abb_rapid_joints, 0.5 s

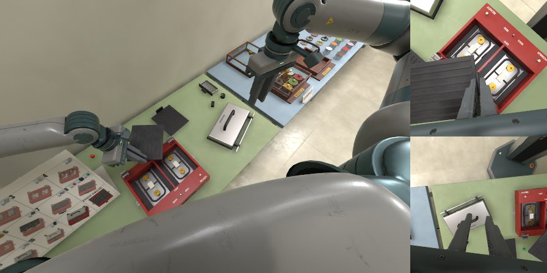R joints 85 64 -73 139 -82 100 64, 408 -300 380, 0 0 -100, -19 98 0, 30. L joints 78 48 -105 130 73 -62 -18, 416 144 178, -6 -26 -96, -98 22 0, 7. Torso joints 933. Base. Camera 119 -22 780, 46 -16 -87, -32 -95 0
T_ROB_R: MoveAbsJ [84.7,64.2,-72.9,138.7,-82.3,99.6,64.0], vmax, fine, tool0;
T_ROB_R: g_MoveTo 30.4;
T_ROB_L: MoveAbsJ [78.0,47.6,-105.3,130.0,72.5,-62.4,-18.3], vmax, fine, tool0;
T_ROB_L: g_MoveTo 6.8;
Set_torso [933.4];
Set_base [0.0,0.0,0.0];

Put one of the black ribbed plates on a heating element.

T_ROB_R: MoveAbsJ [84.6,64.2,-73.0,138.8,-82.3,99.5,64.1], vmax, fine, tool0;
T_ROB_L: MoveAbsJ [60.2,30.2,-99.7,142.2,41.1,-80.6,39.8], vmax, fine, tool0;
T_ROB_L: g_MoveTo 0.5;
Set_base [0.0,0.2,0.0];
